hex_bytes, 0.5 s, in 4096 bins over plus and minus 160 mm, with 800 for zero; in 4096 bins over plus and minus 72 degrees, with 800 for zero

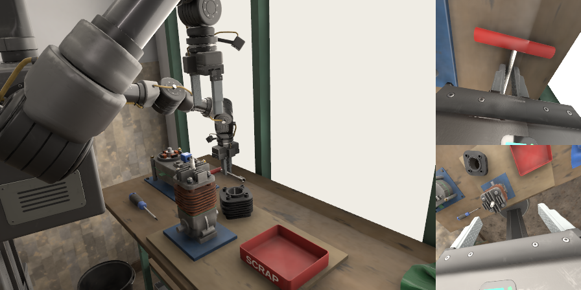R -35 151 744, 0 100 0, 43 0 -90, 110. L 4 548 1246, 0 100 0, 79 0 61, 14. Base. Camera 565, -2 32 95, 100 6 0

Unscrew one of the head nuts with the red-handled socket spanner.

80080080080080080000080080371C800800800FF6800800800
